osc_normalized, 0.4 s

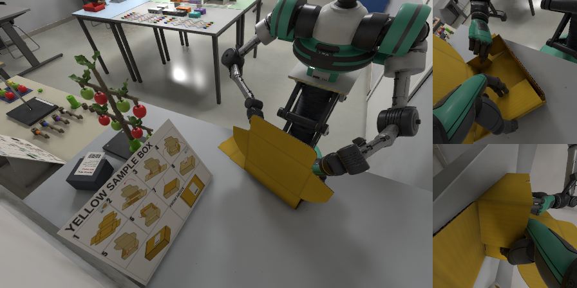R 528 -56 829, 84 0 -55, 6 99 8, 0, tips 13 46 122, 16 56 126, 7 45 63, -10 43 56, -22 42 51. L 529 163 850, 0 15 -99, 17 97 15, 58, tips 15 -7 124, 24 -79 126, 6 -80 125, -10 -40 66, -21 -39 59. Base. Camera 1005 167 1497, -49 -44 -75, -61 79 -6

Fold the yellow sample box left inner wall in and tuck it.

[0.000, 0.000, 0.000, 0.000, 0.000, 0.000, 1.00, 0.000, 0.000, 0.000, 0.000, 0.000, 0.000, 0.000, 0.000, 0.000, 0.000, 0.000, 0.000, 0.000, 0.000, 0.000, -0.002, 0.003, -0.034, 0.193, -0.030, -0.001, 0.10, 0.012, -0.159, -0.038, -0.004, 0.076, -0.011, 0.000, 0.074, -0.018, 0.000, 0.001, -0.026, 0.004, 0.000, -0.017, 0.000, 0.000, 0.000]
